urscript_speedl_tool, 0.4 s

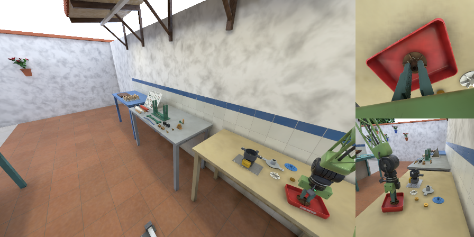R 731 720 415, -1 100 0, -72 -1 70, 16. Base. Camera 740, 0 43 90, 100 0 0

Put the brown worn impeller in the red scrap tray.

speedl(in_tool([0.000, 0.000, 0.014, 0.00, 0.00, 0.00]), a=5)
rq_move(225)
set_base([0.000, 0.000, 0.000])
